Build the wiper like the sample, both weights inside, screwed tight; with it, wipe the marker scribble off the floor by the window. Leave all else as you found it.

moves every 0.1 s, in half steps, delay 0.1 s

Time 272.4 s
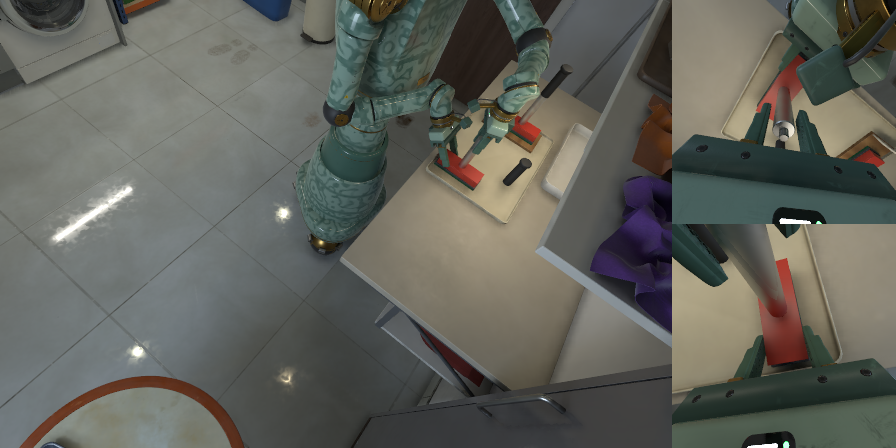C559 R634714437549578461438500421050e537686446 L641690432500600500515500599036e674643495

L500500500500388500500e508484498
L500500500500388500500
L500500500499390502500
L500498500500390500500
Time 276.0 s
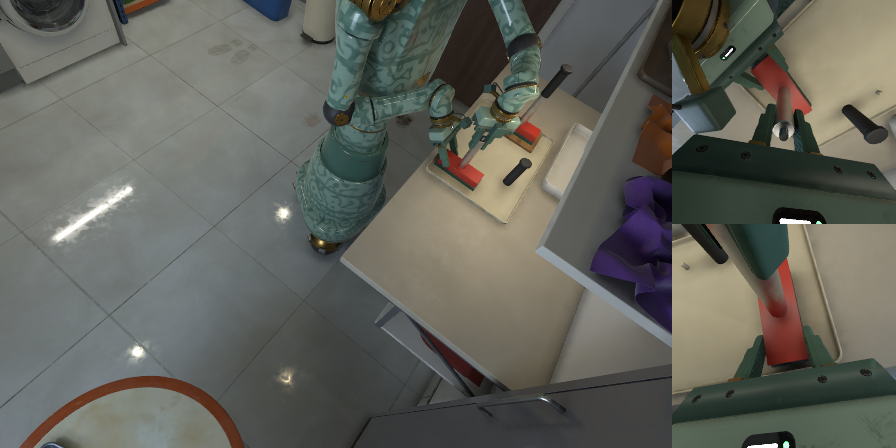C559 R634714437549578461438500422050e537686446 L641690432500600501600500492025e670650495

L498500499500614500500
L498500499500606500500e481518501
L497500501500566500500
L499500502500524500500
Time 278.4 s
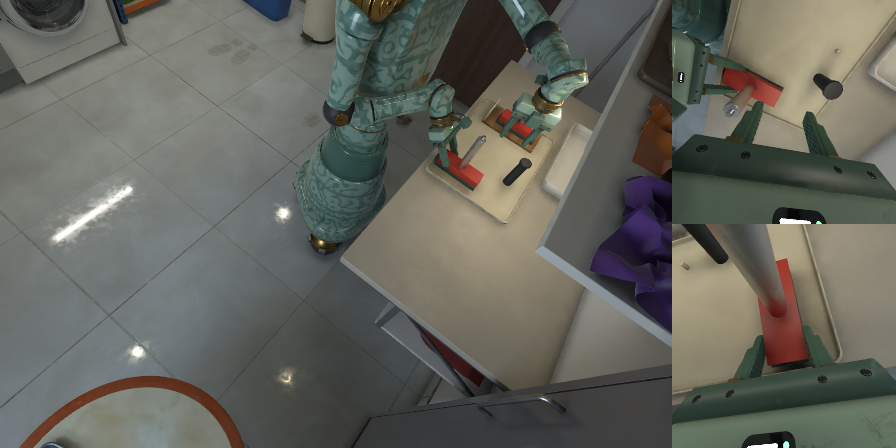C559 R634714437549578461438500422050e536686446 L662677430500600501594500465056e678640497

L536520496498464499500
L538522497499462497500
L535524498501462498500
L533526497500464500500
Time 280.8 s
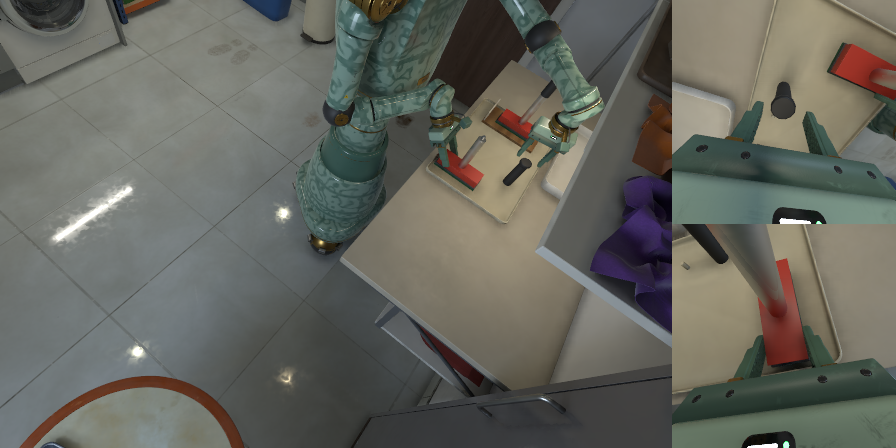C559 R634714437549578461438500422050e536686446 L684692428500600500408500540056e680640499

L500500500500390500500
L500498500500392500500
L499498502499392502500
L499498502499390502500
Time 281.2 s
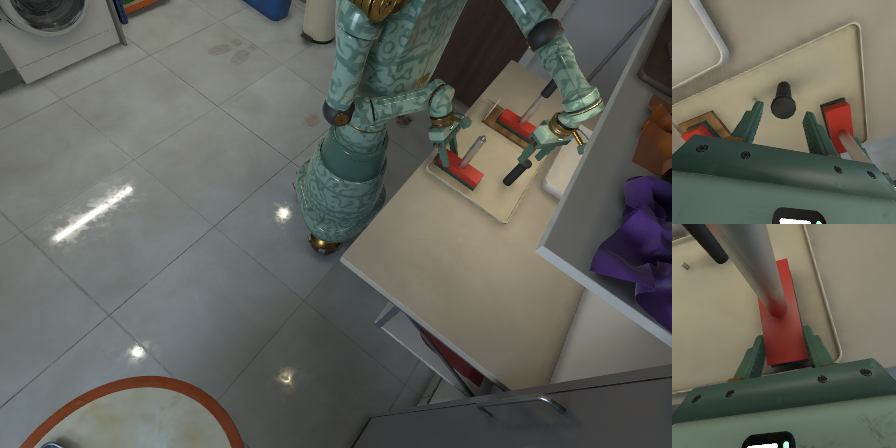C559 R634714437549578461438500422050e536686446 L684692427501600501408501460056e681639499

L500500500500398500500
L500500500500436500500
hold
hold
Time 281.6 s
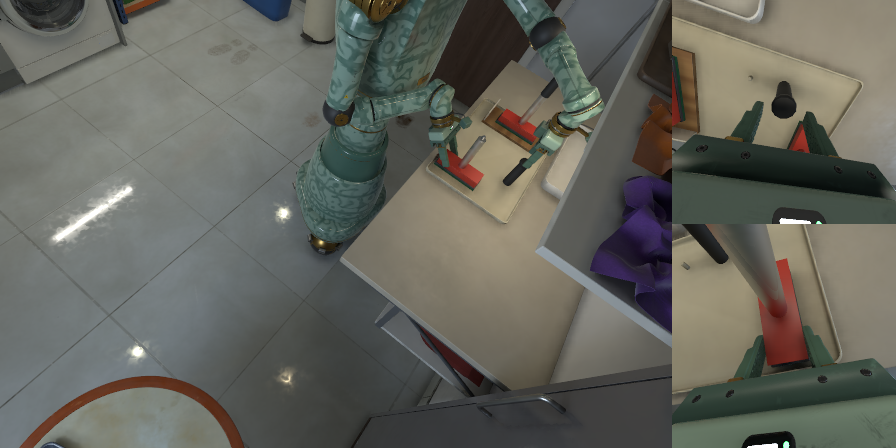C559 R634714437549578461438500422050e536686446 L684692428500600501447500416056e681637499

L500500500500500500500
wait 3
L497524501
L499548502
L499546502
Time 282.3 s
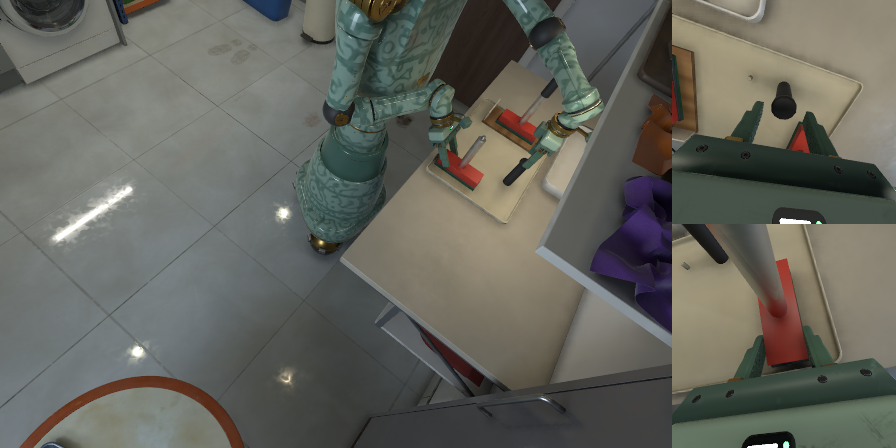C559 R634714437549578461438500422050e536686446 L684694428500600501447501415056e681638499

L499530502
L499516502
L500506500500500500460
L500502500500500500460
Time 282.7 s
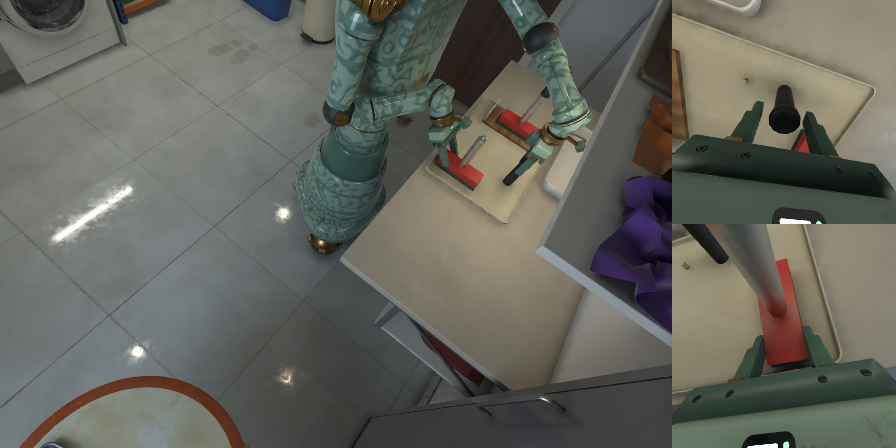C559 R634714437549578461438500422050e536686446 L684702428500600501447500415056e679642499

L500502500500500500460
L500502500500500500490
L500502500500500500490
L500502500498500499490
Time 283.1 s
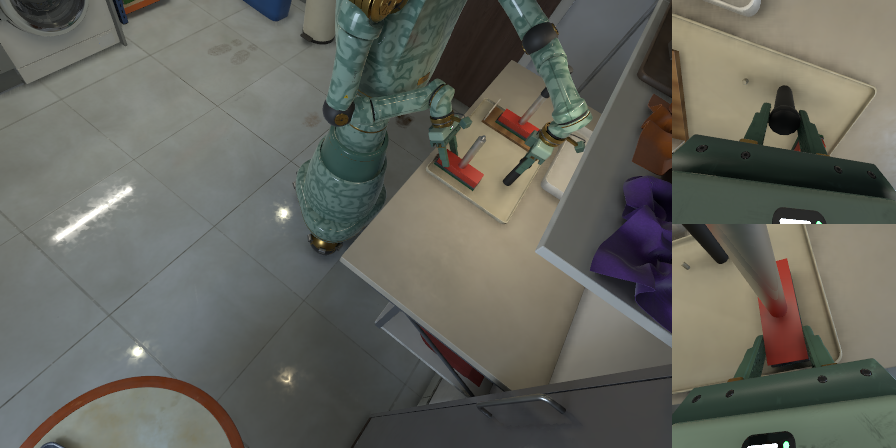C559 R634714437549578461438500422050e536686446 L684702428500600501447501415037e679642499

hold
hold
hold
L495462502500502500500
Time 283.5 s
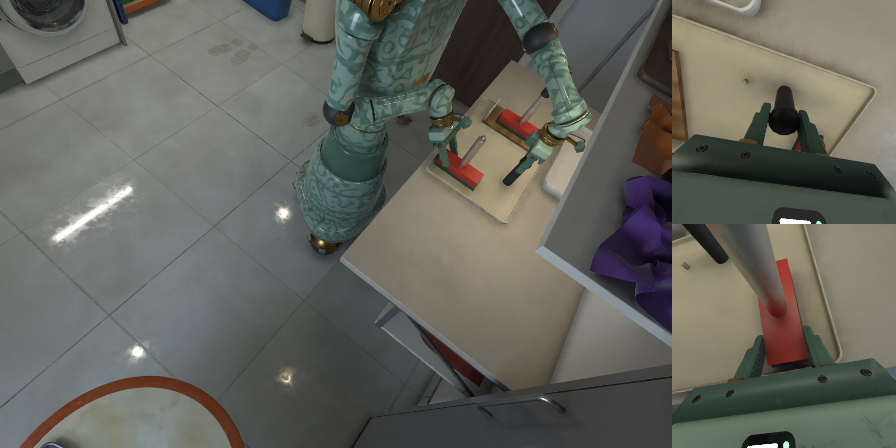C559 R634714437549578461438500422050e536686446 L684702428500600500447501415037e679642499

L486424504500504500500
L463410510499514502500
L440414515502524501500
L428418521502530501500
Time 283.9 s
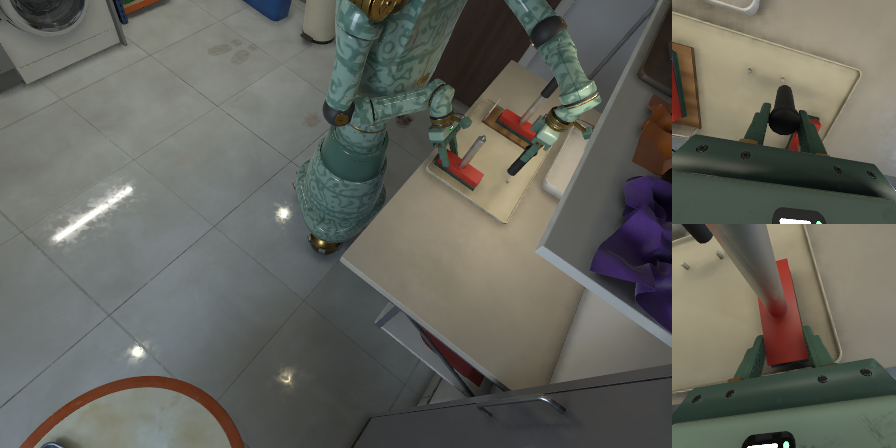C559 R634714437549578461438500422050e536686446 L678687429500600499440500420037e683637501

L423420522502532501500
L421420521502532501500
L421420521502532501500
L421420521502532501500
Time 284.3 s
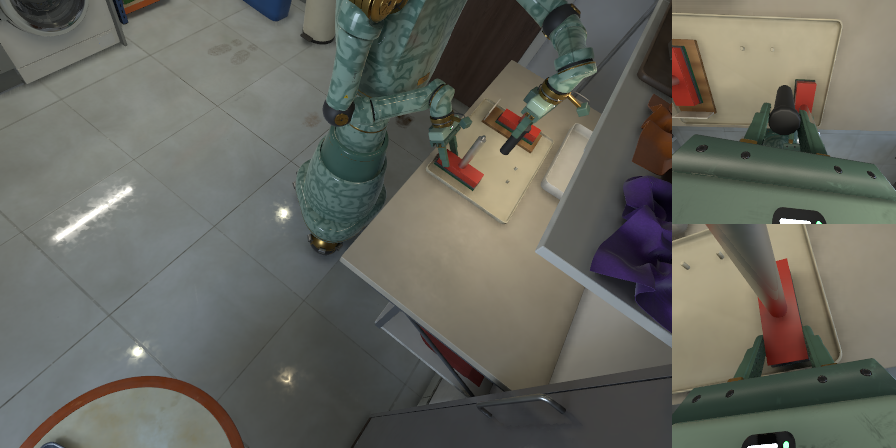C559 R634714437549578461438500422050e536686446 L662670433501600500423500436037e686628501

L421424517502532501500e493448476
L423440500502532501500e476460460
L426460481500530500500e465474452
L450488478500520500500
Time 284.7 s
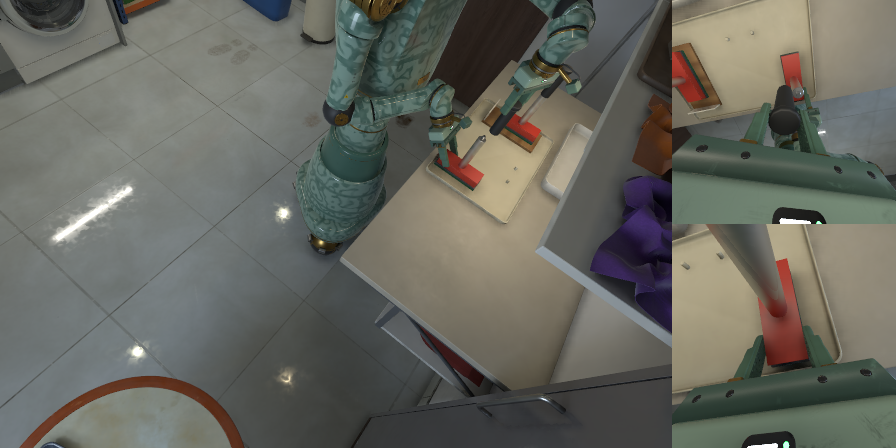C559 R634714437549578461438500422050e536686446 L645656435500600500410500455037e684617495

L476510485500510500500
L492514494
L496506498
hold
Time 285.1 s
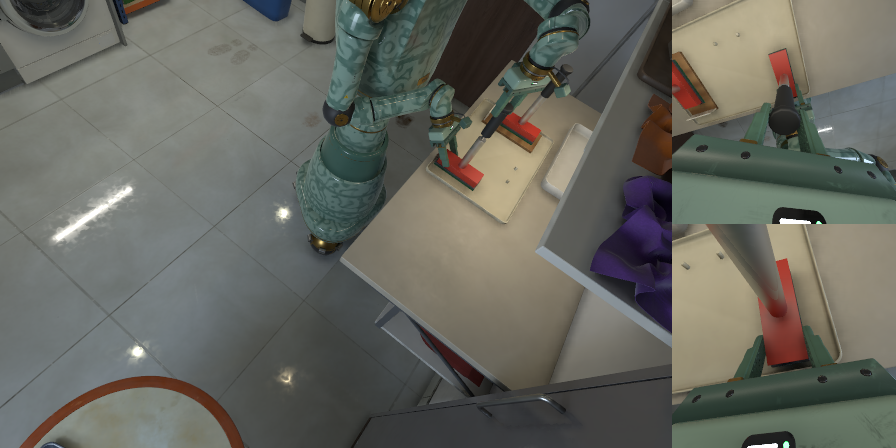C559 R634714437549578461438500422050e536686446 L640657432501600500408501462037e680618490

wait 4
L502504501502500501500
L502508501504500502500
L501508503
L499508502
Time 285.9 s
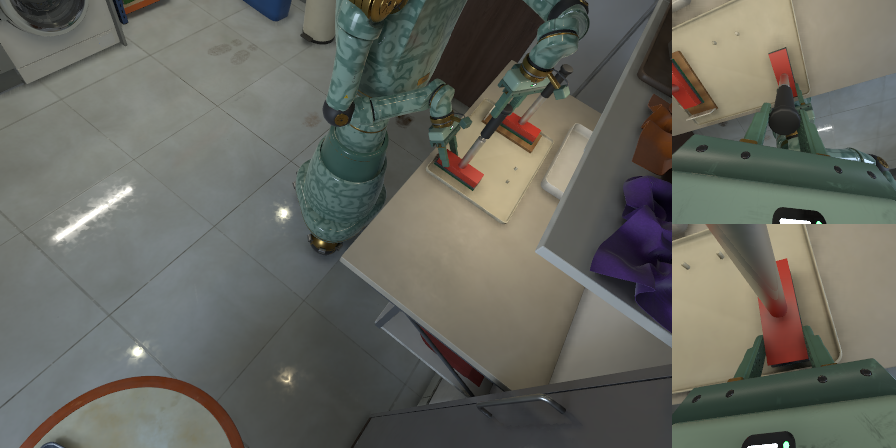C559 R634714437549578461438500422050e536686446 L640658432500600501408500462037e679618490

L500508500
L500508500
L500508500
L500506500498508499500
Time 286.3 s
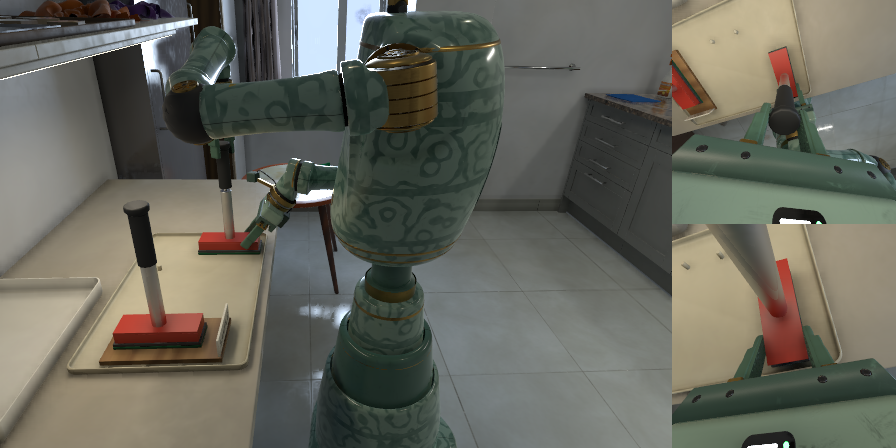C527 R446636491437578498496500600050e526609547 L438582490501600499545500589037e446542421

L500504500501542502500e505526502
L500502500503580501500
L501502502502600499500
L501502502500604500500e505518507
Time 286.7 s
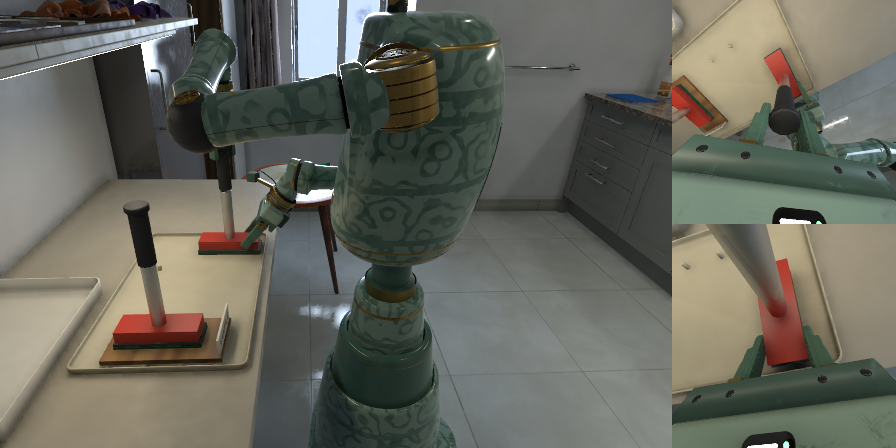C527 R446636491437578497496500600050e526608547 L437583490500600499570500571037e447546421

L503502501500604500500e501508504
L503502501500604500500e500504500
L503502501500604500500e500502500
L503502501500602500500e501504502
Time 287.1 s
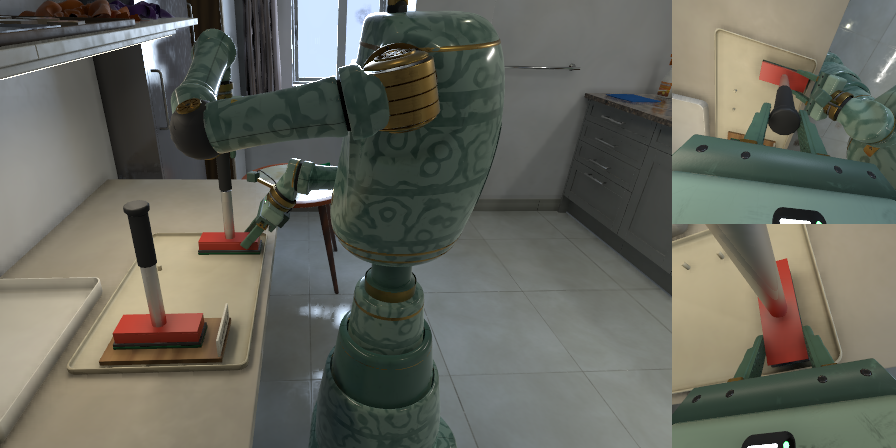C527 R446636491437578497496500600050e526609547 L437583490500600500600500502037e447548422

L504502500499602498500e501504502
L504502500499604498500e501502502
L505502502499604498500e501500502
L505502502499604498500e501500502
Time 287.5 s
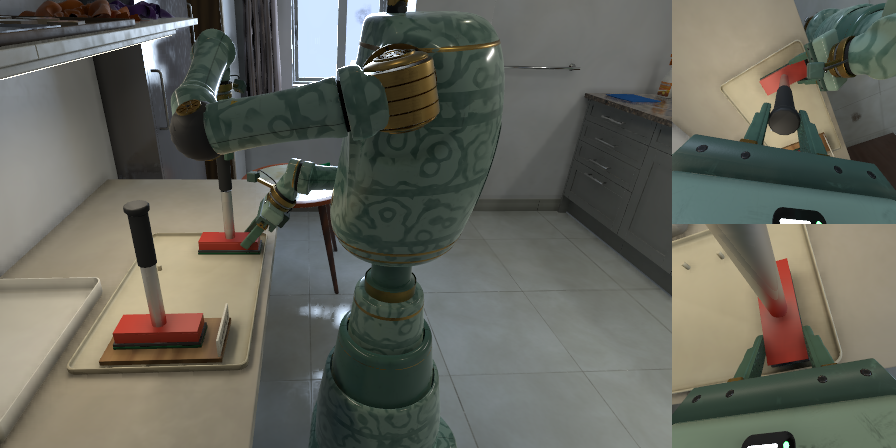C527 R446636491437578497496500600050e526609547 L437583490500600500573500432037e447549422

L504502500499604498500e501504502
L504502500499604498500e500502500
L506502500500604500500e500498500
L506502500500604500500e500498500
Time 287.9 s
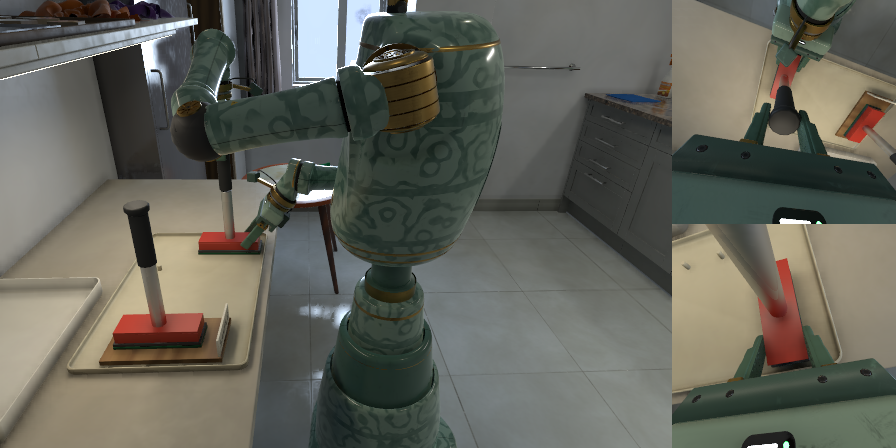C527 R446636491437578497496500600050e526609547 L437583490500600500505500400037e447549422

L504502500500604500500e500502500
L504502499499604498500e500500500
L504502499499604498500e500500500
L504502499500604500500e500502500
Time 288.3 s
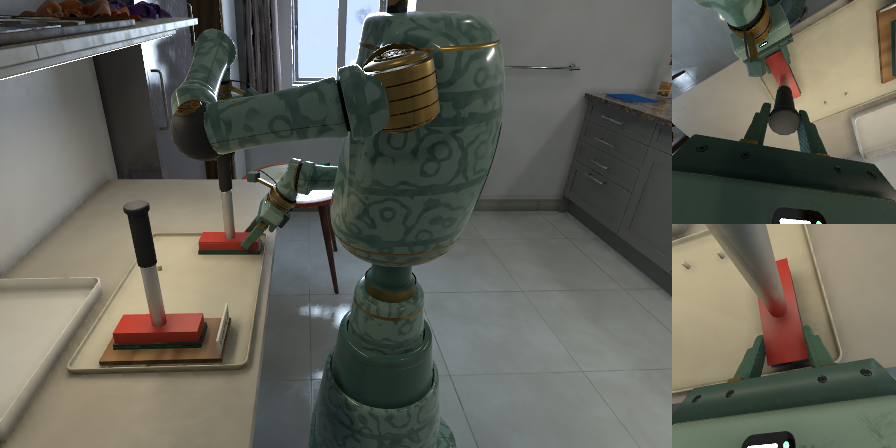C527 R446636491437578497496500600050e526608547 L437583490500600500434500425037e447549422

L504502499500604500500e500502500
L504502499500604500500e501502502
L502502499500604500500
L502502499500596500500
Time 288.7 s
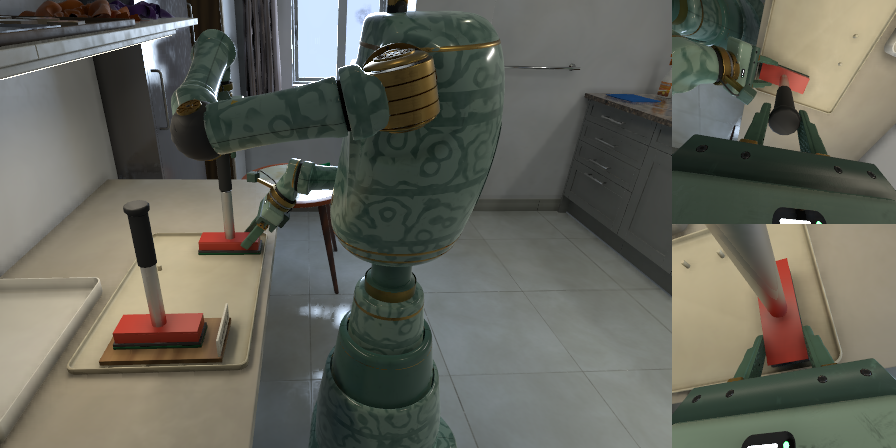C527 R446636491437578498495499600050e526608547 L437583490500600500400500492037e447549422

L502502499500560500500
L502502499500522500500
L502502499500504500500
hold
